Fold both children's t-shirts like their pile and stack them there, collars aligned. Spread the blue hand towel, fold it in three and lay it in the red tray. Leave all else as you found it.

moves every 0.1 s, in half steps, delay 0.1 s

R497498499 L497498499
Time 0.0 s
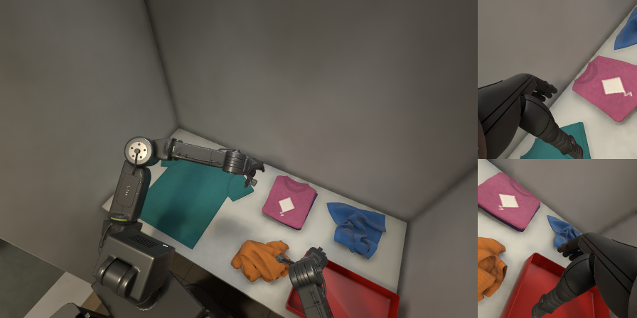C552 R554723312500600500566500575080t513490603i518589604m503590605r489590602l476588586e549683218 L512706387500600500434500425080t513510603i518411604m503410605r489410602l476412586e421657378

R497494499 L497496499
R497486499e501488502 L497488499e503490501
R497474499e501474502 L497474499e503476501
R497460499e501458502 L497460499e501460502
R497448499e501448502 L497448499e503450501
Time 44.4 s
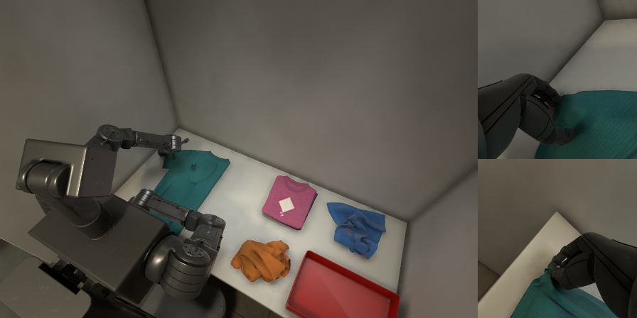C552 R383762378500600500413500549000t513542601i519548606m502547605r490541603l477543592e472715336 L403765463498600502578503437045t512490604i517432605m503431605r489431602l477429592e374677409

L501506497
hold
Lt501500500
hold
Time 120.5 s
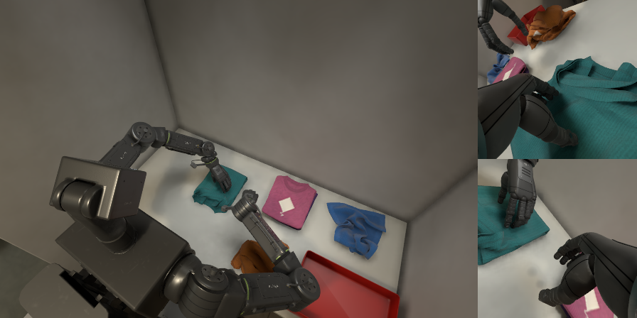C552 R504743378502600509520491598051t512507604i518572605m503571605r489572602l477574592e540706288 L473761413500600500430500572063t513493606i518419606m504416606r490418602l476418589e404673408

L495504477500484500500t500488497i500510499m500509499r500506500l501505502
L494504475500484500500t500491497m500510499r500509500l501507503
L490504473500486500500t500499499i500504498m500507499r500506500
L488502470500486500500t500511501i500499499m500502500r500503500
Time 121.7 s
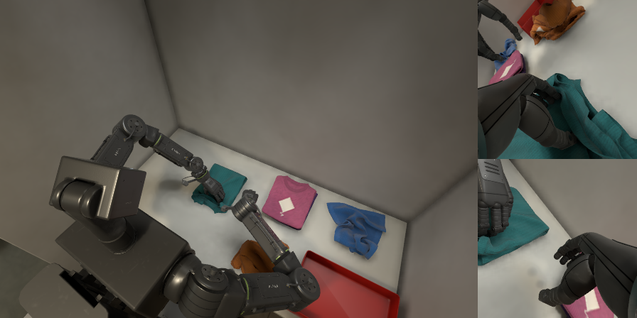C552 R504743378502600509520491598051t512507604i518572605m503571605r489572602l477574592e540706288 L466763397500600500416500554056t512495604i518426606m504426605r490425602l477424591e398665410

L478498462500490500500
L481494469500490500500
L483484480500488500500
L482472490500486500500
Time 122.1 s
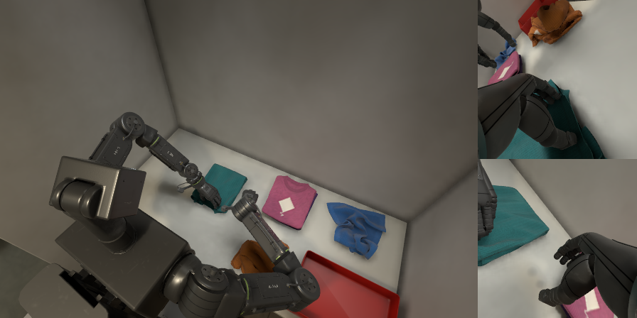C552 R504743378502600509520491598051t512507604i518572605m503571605r489572602l477574592e540706288 L462763390500600500413500549056t512495604i518426606m504426605r490425602l477424591e397662410

L482464494500486500500e481470500
L482460497498486501500e469472500
L483458499498486501500e462476500
L485460502500486500500e465482501
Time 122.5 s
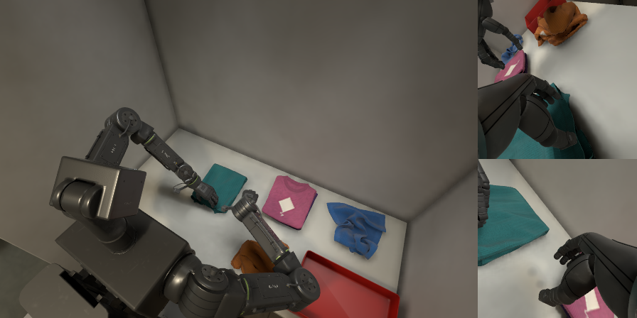C552 R504743378502600509520491598051t512507604i518572605m503571605r489572602l477574592e540706288 L459758389500600500409500542057t512495604i518426606m504426605r490425602l477424591e394656410

Le472488501
hold
L500496496
hold
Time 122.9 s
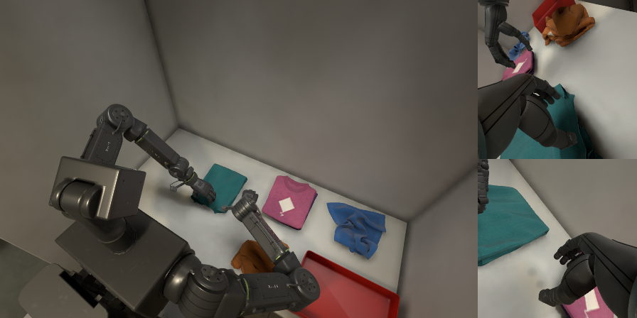C552 R504743378502600509520491598051t512507604i518572605m503571605r489572602l477574592e540706288 L457753390500600500407500536057t512495604i518426606m504426605r490425602l477424591e389653410

hold
hold
L501498494499500498500
L507492489494496494500e499504498
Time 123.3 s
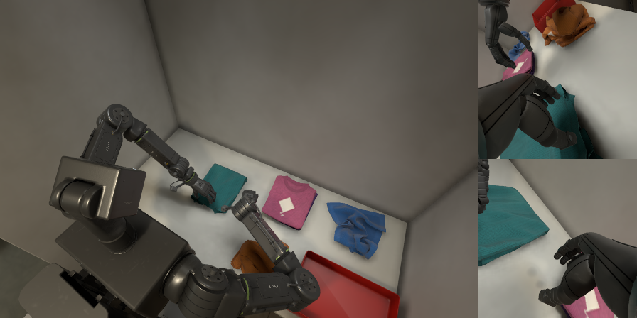C552 R504743378502600509520491598051t512507604i518572605m503571605r489572602l477574592e540706288 L458753390500600500407500536057t512495604i518426606m504426605r490425602l477424591e389653410

L519484481489492486500e493508500
L532472475482484478500e489510502
L543462475478476469500e482518502
L552452482475464464500e478518502
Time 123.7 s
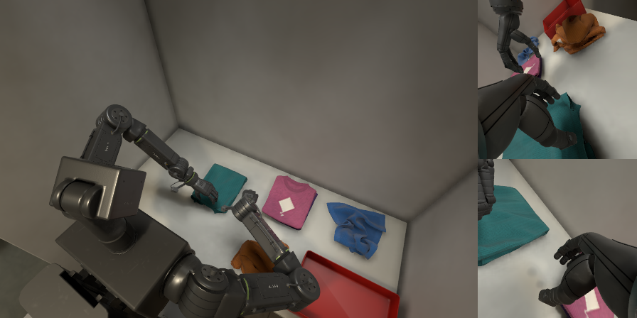C552 R504743378502600509520491598051t512507604i518572605m503571605r489572602l477574592e540706288 L461750387507600494406508532057t512495604i518426606m504426605r490425602l477424591e388654410

L556446498477454460500e471524502
L552444522481442462500e465528501
L539452547487432468500e460534499
L516468568493424481500e458534498
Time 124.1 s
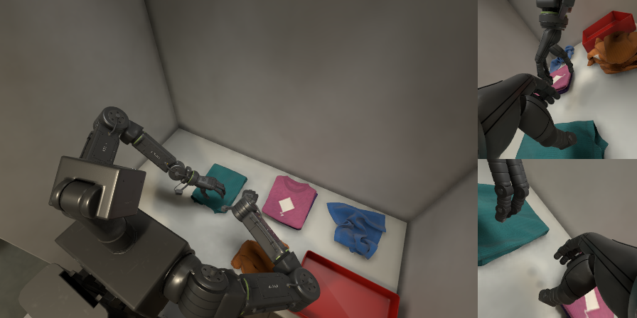C552 R504743378502600509520491598051t512507604i518572605m503571605r489572602l477574592e540706288 L472740387534593486406534501057t512495604i518426606m504426605r490425602l477424591e384656410

L490488579495420496500e460528497
L462508578497420514500e466524495
L438524567496426528500e466524495
L423536550496436538500e466522495
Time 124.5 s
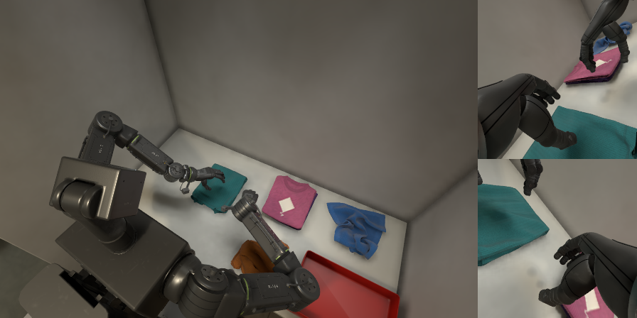C552 R504743378502600509520491598051t512507604i518572605m503571605r489572602l477574592e540706288 L470738401538592501417535457057t512495604i518426606m504426605r490425602l477424591e378661410

L415542530493450545500e471520495
L416540513491462546500e481514496
L427532501489472540500e483510496
L445522494491482531500e492504498
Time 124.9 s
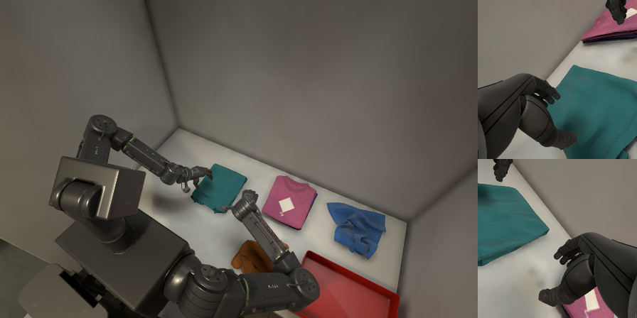C552 R504743378502600509520491598051t512507604i518572605m503571605r489572602l477574592e540706288 L456746407513599505427513433057t512495604i518426606m504426605r490425602l477424591e372665409

L466512495494490518500e494502499
hold
L495500496499498503500
hold
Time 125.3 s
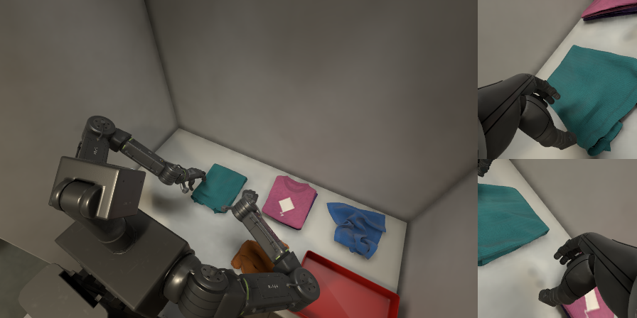C552 R504743378502600509520491598051t512507604i518572605m503571605r489572602l477574592e540706288 L450748406502600502430503428057t512495604i518426606m504426605r490425602l477424591e370665408

hold
hold
R488504503 L499502498i500501500m500501501r500501500l499500500
R473512510498498501500t501501500r500499500l500499500 L499506498t500498501m500502501r500502500l500502500e496516498
R455522519i500499500m500499500 L499514498t501495500i500500499m500501500e496522498
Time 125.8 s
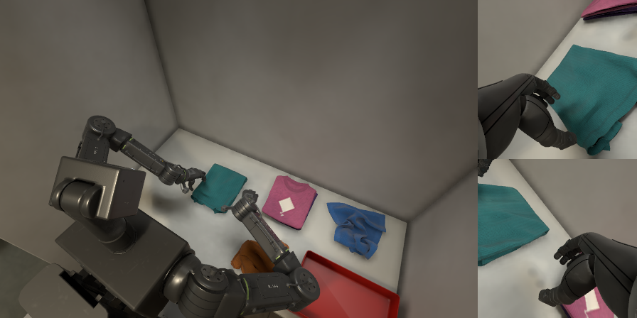C552 R504743378502600509520491598051t512507604i518572605m503571605r489572602l477574592e540706288 L450748406502600502431503428057t512495604i518426606m504426605r490425602l477424592e370665408

R443530526496498500500t500501500i500498500l500498500 L499518498t501490500i500502500m500502500r500503500l500501500e496526498
R434534530496496500500t500505500i500497500r500499500 L499520498t500499500i500503500m500502500e503524498
R430534532494496501500t500502500m500498500r500498500l500498500 L500520500t500496500i500504500m500503500r500503500l499500499
R430534532t500504500i500498500l500499500 L499520498t500502500i500502500l499497499
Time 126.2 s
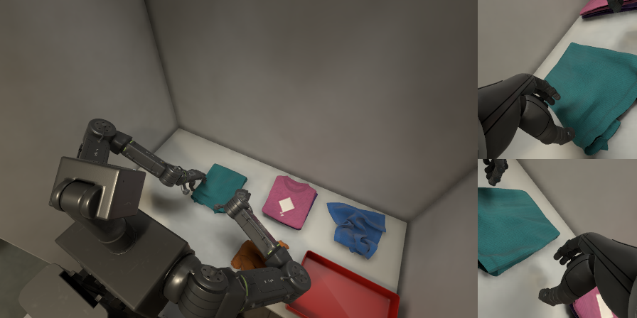C552 R495748382501600506518494598049t513509604i518570605m503571605r489571602l477572592e535711295 L450751406502600502431503428048t513488604i517428605m504428605r490428602l478430593e370669408

R432534531496498500500t500499500i500499500 L501520497t500497500m500501500r500502500l499499499
R442530524496498500500t500499500 L501516497t500501500i500501500m500502500
R455522519 L501512497t500501500l499498499
R473512510 Lm500501500
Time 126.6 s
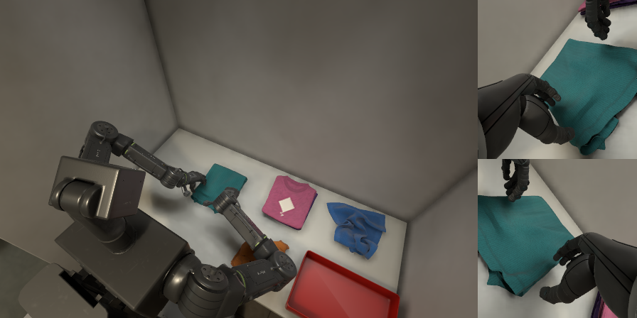C552 R484754388501600503517497599045t513511604i518568605m503569605r489569602l477571592e527716304 L450754406502600502431503428045t513488605i517430605m504430605r490431602l477432593e371672408

Li500501500
R497500499
hold
hold
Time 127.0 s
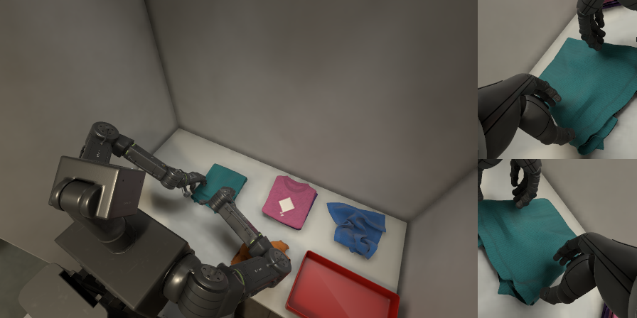C552 R480755389501600502516498599046t513510604i518568605m503569605r489569602l477571592e524717306 L450755406502600502431503428045t513490604i517431605m504431605r490431602l477432593e371672408

hold
R496508498500498500500 L499508498
R493518497 L499520498
R489530497e493506500 L499532498
R488536496e492508498 L497536499
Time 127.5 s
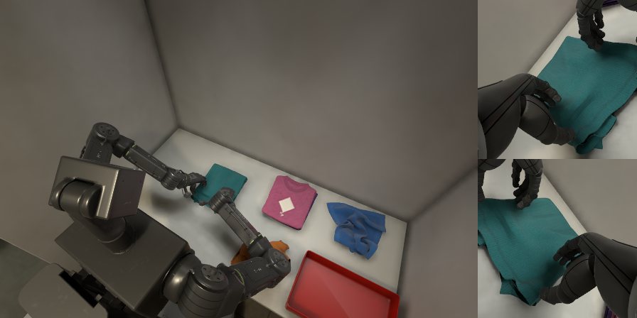C552 R480757390501600502515497599046t513510604i518568605m503569605r489569602l477571592e524717306 L450757406502600502431503428045t513490604i517431605m504431605r490431602l477432593e371673408

R491536496 L496534498
R495530496 L498532497
R499526498 L501526497
R501520497 L501520497501502502500
